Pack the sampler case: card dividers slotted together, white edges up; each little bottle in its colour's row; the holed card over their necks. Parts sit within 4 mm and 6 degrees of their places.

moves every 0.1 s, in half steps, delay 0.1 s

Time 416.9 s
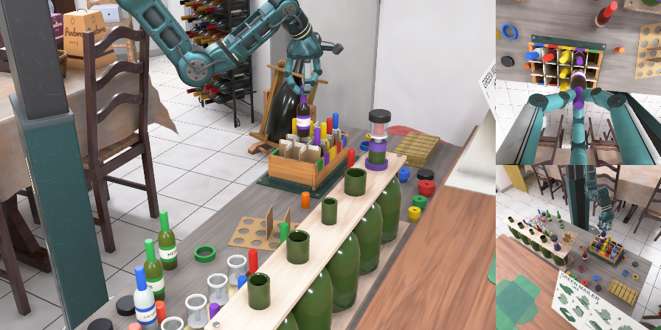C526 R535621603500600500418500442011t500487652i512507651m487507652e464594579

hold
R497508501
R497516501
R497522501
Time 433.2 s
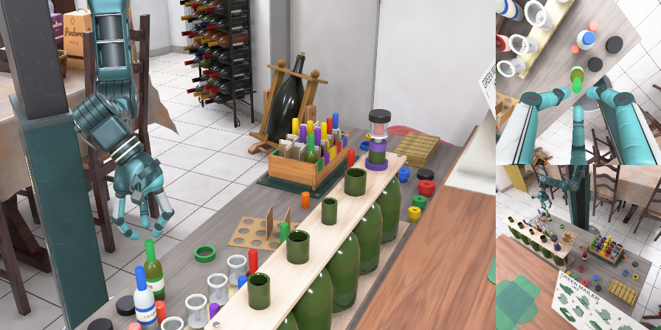C526 R445644472500600500406500534030t500477653i520512652m480511652e423602542

R505524496
R504532497
R503532499
R500528500
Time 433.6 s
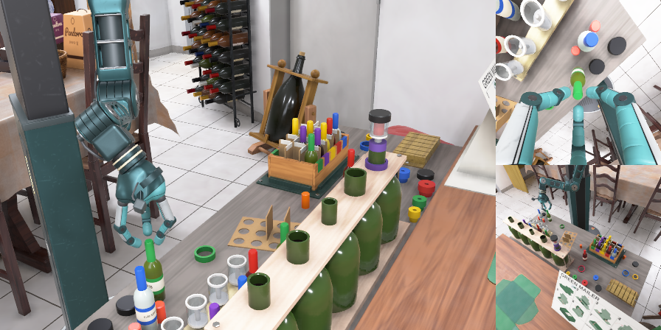C526 R446649472500600501406500534030t500477653i520512652m480511652e423602542

R500522500t500503500i498499500m502499500
R500512500t500505500i496498500m504498500
Rt500505500
R500502500t500505500i496498500m504498500
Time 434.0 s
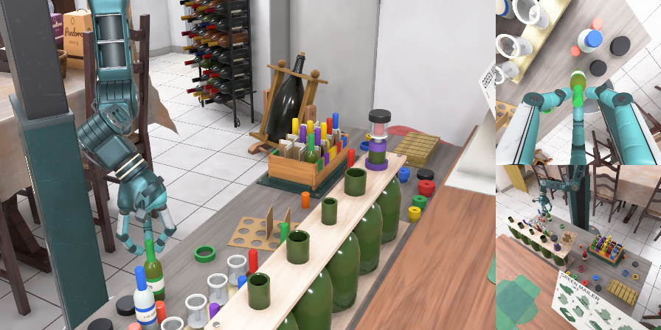C526 R446653472500600500406500534024t500481653i518510652m482510652e423602543

R500502500t500505500i496498500m504498500
R500504500t500505500i496498500m504498500
Rt500506500i496498500m504498500
Rt500502499i499499499m501500499
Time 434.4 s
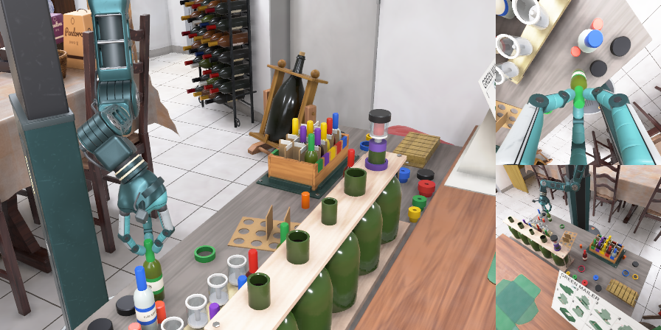C526 R446653471500600500406500534015t500486653i515508653m486508653e423602543

Rt500509495i488493494m511494494
Rt500518489i478487485m522488485
Rt500523485i472484479m528484479
R500498500t500522486
R500486500m527485480
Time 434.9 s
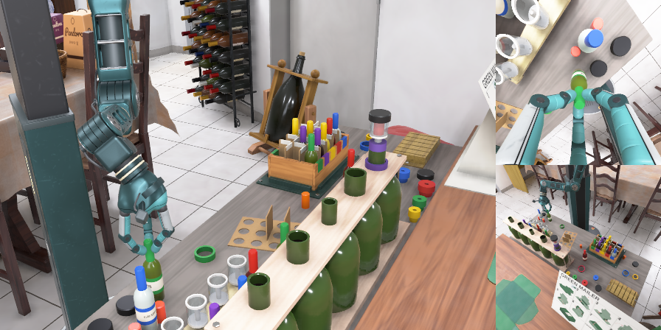C526 R446653472500600500406500534011t500488652i513508652m487507651e423602543

R500468500500498500500t500521487
R502444505498492499500
R504426514500488500500
R513420532500486500500
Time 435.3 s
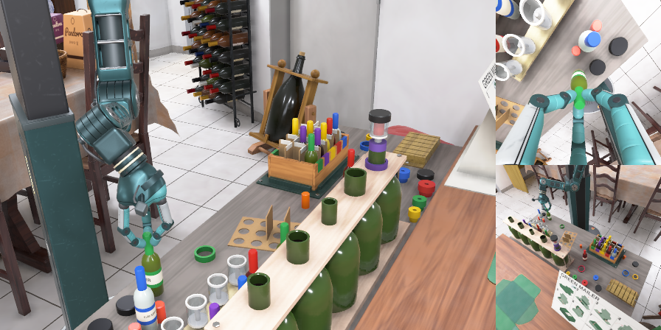C526 R446647472500600500405500532011t500488652i513508652m488507651e423602542

R523424551500484500500
R532442576500482500500
R538460593502482501500
R544476605502480501500
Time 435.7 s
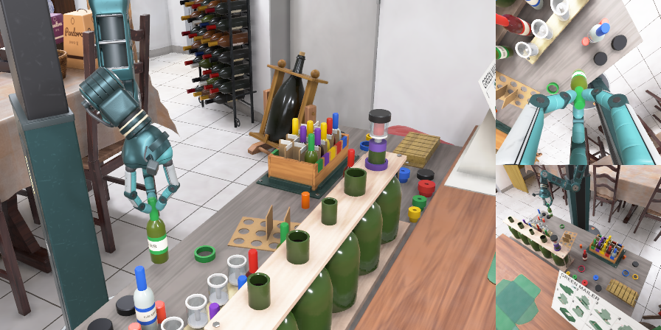C526 R450633481500600499402500521011t500488652i513508652m488507651e424603545

R544482608502480501500
R547486607503480499500
R548486605503480499500
R551486604501480498500
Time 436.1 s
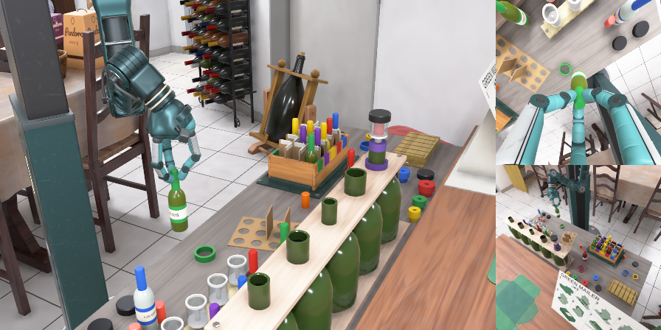C526 R459629503499600499400499507011t500488652i513507652m488507651e424606558

R553486604501480498500
R556486603503482499500
R560486600503482499500
R563486598501480498500
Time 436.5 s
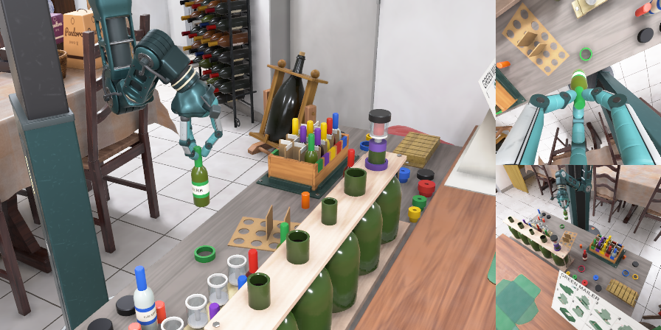C526 R470626525499600500400499493011t500488652i513508652m488507651e422606567

R566486597501480498500
R567486595501480498500
R570486594501480498500
R573486592501480498500
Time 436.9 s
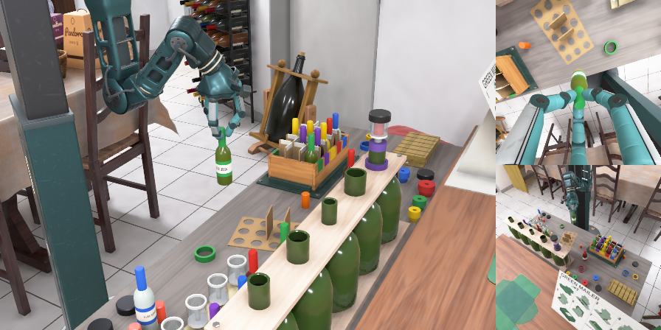C526 R483623544500600499402500479011t500488652i513507652m488507651e422606568

R576486591503482499500
R578486587502482501500
R581484586500480500500
R582484585501480498500
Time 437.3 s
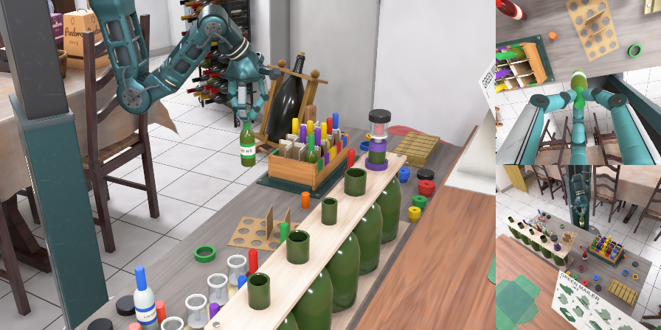C526 R498621563499600500406499466011t500488652i513507652m488507651e432605567

R582486585501480498500
R583486583503480499500
R582484580503480499500
R573486571501482498500
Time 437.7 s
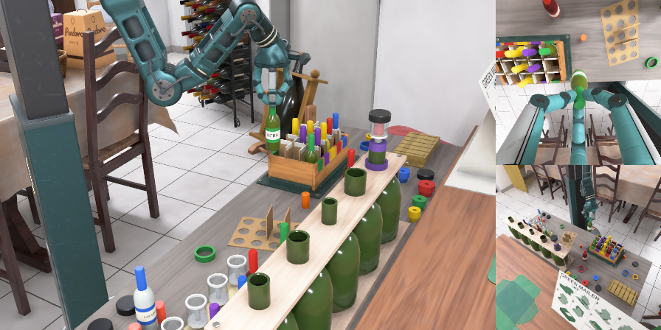C526 R515618580499600499412499453011t500488652i513507652m488507651e448602570

R561492560501486498500
R542506541501490498500
R524518522501492498500t500521488i472485480m527486481
R510524507i472485480m527486481
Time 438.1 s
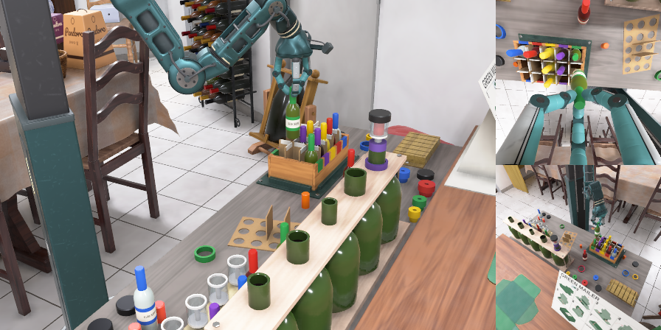C526 R527617593499600500417499444011t500488652i513507652m488507651e460597575

R502520501i472485480m527486481
R498512499i472485480m527486481
Ri472486480m527486481
Ri472486480m527486481
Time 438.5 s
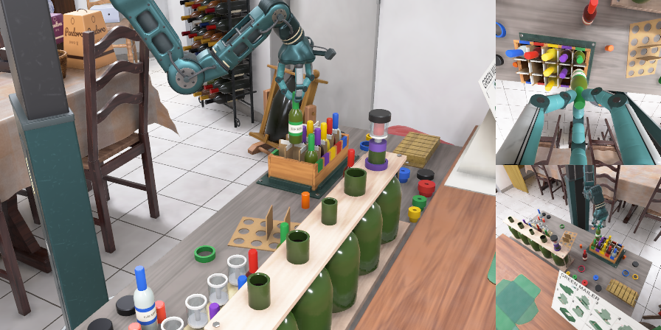C526 R529621594500600500418499442011t500488652i513507652m488507651e458597575

Ri472486480m527486481
R500500500i472486480m527486481
R500508500i472486480m527486481
R500516500i472486480m527486481
R500522500i472486480m527486481
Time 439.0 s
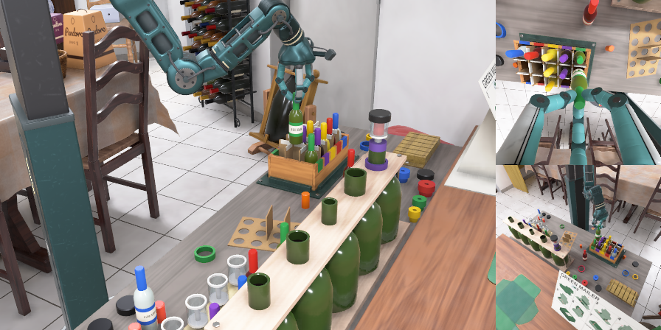C526 R529622594500600500418500442011t500488652i513507652m488507651e458598575

R500524500i472486480m527486481
R499536502i472486480m527486481
R502550501i472486480m527486481
R500568500i472486480m527486481
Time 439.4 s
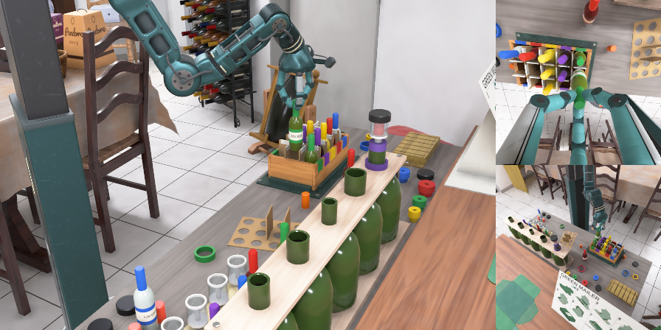C526 R529628594500600500418500443011t500488652i513507652m488507651e456599575

R500578500i472486480m527486481
R497578501i472486480m527486481
R499566502t500516491i478489486m521489486
R498548499t500506497i492496496m508496496
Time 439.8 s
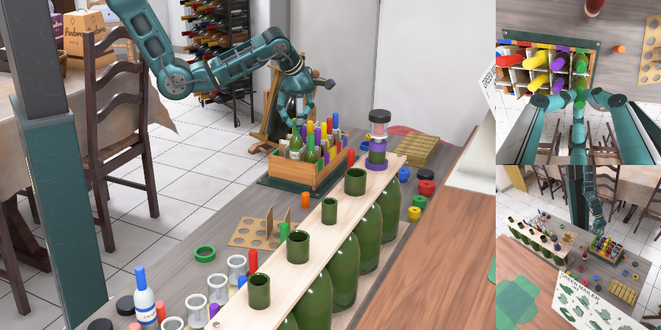C526 R529645594499600500418499442011t500488652i513507652m488507651e451601574

R500528500t500499500i501500500m499500500
R500512500t500499500
Rt500498500i501501500m499501500
Ri501501500m499501500
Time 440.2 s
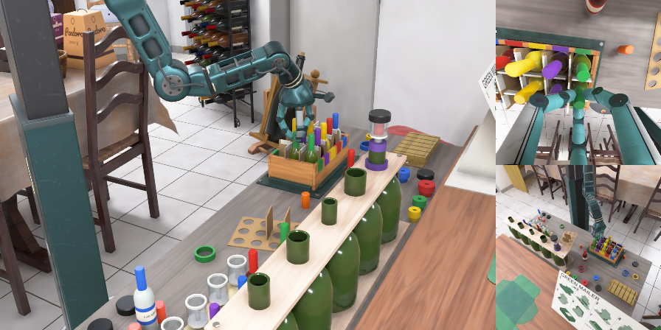C526 R529650594500600500418500443015t500486652i515508652m486508652e450601574

hold
R500498500t500498500i502501500m498501500
R500484500t500495500i503502500m497502500
R501468498t500496500i502501500
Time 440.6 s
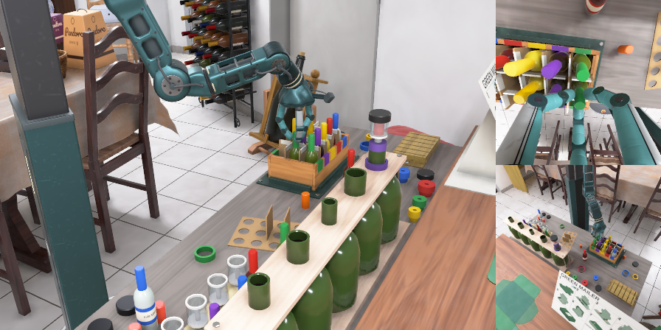C526 R529650594500600500418500442018t500484652i516509652m485509652e450601574

R501448494t500494500i503502500m496502500
R501436485498498499500
R504438468488490496500
R507450449475480491500
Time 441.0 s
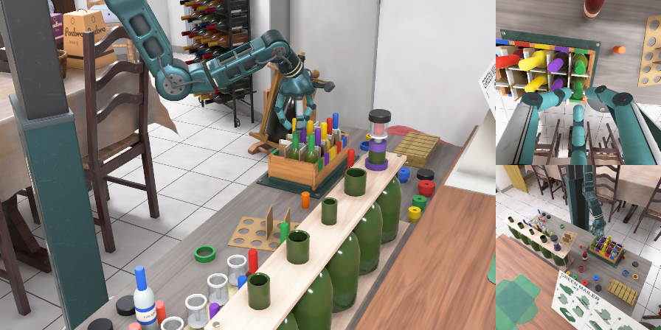C526 R529641593500600499418500442028t500478652i519511652m481511652e451600574

R508464425460470485500
R510474405451462481500
R509480394445458480500
R510480392445458480500
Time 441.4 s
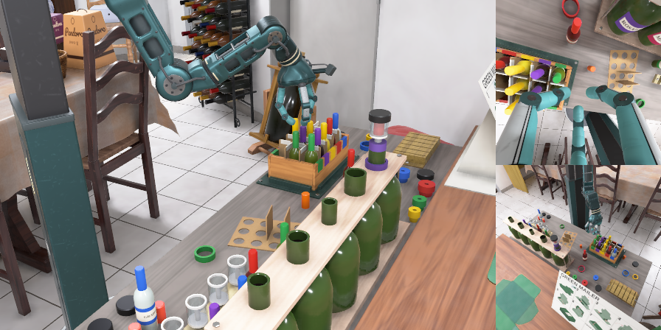C526 R531632578512596476431491428030t500477652i520512652m480512652e451601572

R511478390443456483500
R511474390441454487500
R512470393440454493500
R511466395440454497500
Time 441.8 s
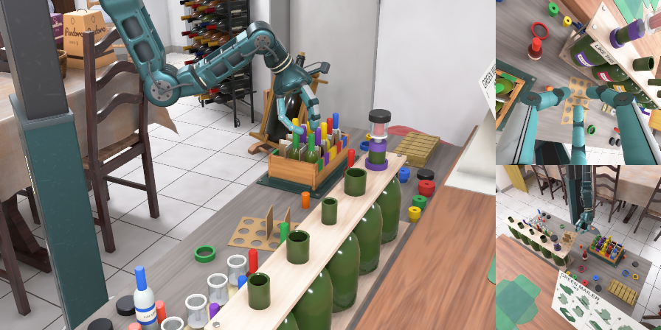C526 R534627555535578449453468418030t500477652i520512652m480512652e445603569

R513460396440454497500
R510460396439454499500
R507464406442454503500
R508468418445454509500
